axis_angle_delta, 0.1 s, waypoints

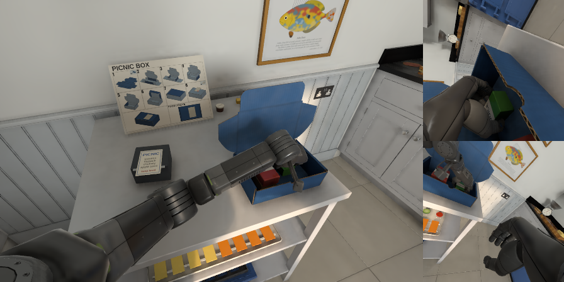R 416 -263 1002, 20 6 -98, 93 30 21, 29, tips 15 25 124, 21 69 125, 4 69 125, -12 69 122, -27 72 109. L 645 42 887, 36 35 -87, -69 73 0, 41, tips 15 -18 124, 21 -74 125, 4 -74 125, -12 -73 121, -28 -90 109. Base. Head 27 37. Camera 88 37 1399, 69 36 -63, 45 -89 -2

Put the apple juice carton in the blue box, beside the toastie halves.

right position: 0.0 0.0 0.0; rotation: -0.44 0.54 0.72 0.1; gripper: 2.9; thumb: -0.1 0.1 0.0; index: 0.0 0.0 0.0; middle: 0.0 0.0 0.0; little: 0.0 0.0 0.0
left position: -0.1 0.0 -0.2; rotation: 0.18 0.98 -0.02 0.1; gripper: 3.6; thumb: 0.1 0.0 0.0; index: 0.1 0.0 0.0; middle: 0.0 0.0 0.1; ring: 0.0 0.1 0.0; little: 0.0 0.0 0.0
base: 0.0 0.1 0.0
head: -1.0 0.6
